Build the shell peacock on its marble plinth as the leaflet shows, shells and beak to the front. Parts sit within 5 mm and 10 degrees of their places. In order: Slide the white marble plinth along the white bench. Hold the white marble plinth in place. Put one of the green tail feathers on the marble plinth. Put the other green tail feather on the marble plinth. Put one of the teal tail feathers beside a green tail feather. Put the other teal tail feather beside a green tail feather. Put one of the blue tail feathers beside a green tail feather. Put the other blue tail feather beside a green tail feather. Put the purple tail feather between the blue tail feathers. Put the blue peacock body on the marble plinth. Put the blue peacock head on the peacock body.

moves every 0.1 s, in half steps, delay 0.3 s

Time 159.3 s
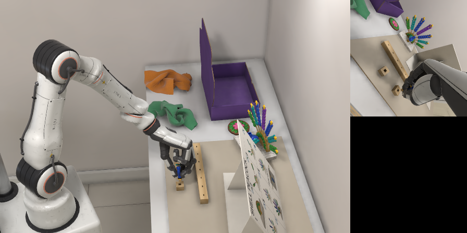C540 R492840578506591460597504523000t523556676i533572676m509580678r485561579l469559572e414696544

R507476505500496500500t498510496
R514450514498490501500
R526428525498480501500
R536414535498474501500
R542408541500470503500
R543414540500468503500
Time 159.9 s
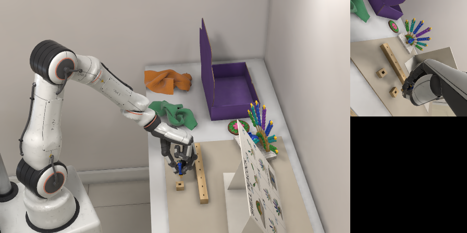C540 R494833580508591460596504528000t523556676i533572676m509580678r485561579l469559572e411694539

R545418538500466503500t497509497
R543424537500468503500
R539434535501468502500
R538442533500470500500
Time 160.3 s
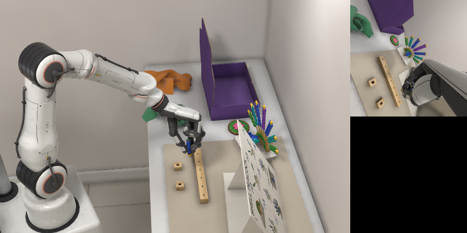C540 R504814590516591462587506550000t523556676i533572676m509580678r485561579l469559572e406692533

R536450528500472500500
R534456526501472502500
R533462524501472502500
R533466524500472503500
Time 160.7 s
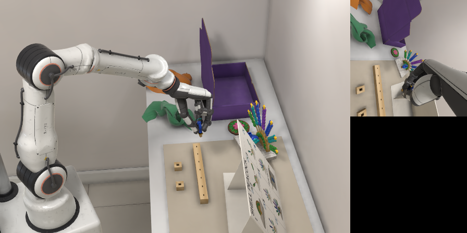C540 R513800598524591466573507568000t523556676i533572676m509580678r485561579l469559572e407692532

R532470523500472503500
R531474521501474502500
R531478519501472502500
R532482520500472500500
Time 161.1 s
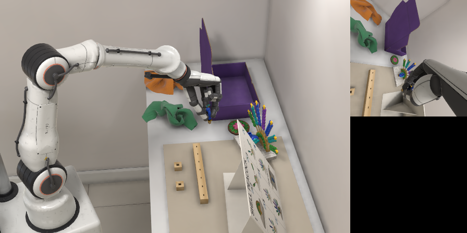C540 R521792604529591471557508582000t523556676i533572676m509580678r485561579l469559572e411693534

R535486520500470500500
R535490520501468502500
R538494518501466502500
R539502519501464502500
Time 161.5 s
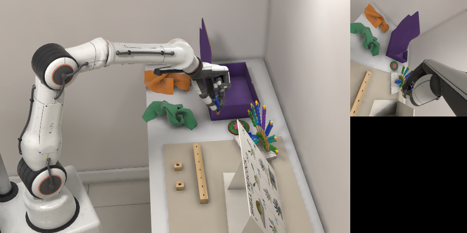C540 R529787610534591476539509592000t523556676i533572676m509580678r485561579l469559572e418696537

R541510518501462502500t496509497
R540518517500462503500
R539526512500462503500
R539534512500462503500
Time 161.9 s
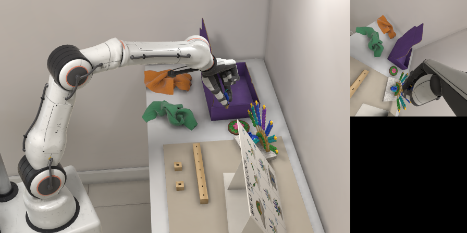C540 R538787615538591486513510599000t523556676i533572676m509580678r485561579l469559572e428700541

R539542509501462502500
R539550507501462502500
R538560502500464503500
R535568502498462501500
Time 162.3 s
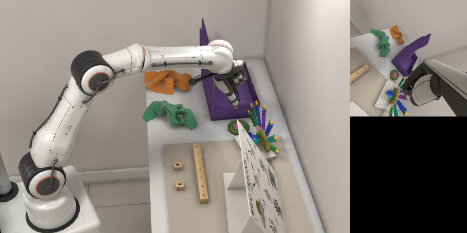C540 R547793619539592496484511598000t522555676i533572676m509580678r485561579l469559572e443710545

R536580499498462501500
R533582499501466502500
R526580497500474500500
R515564496500484500500
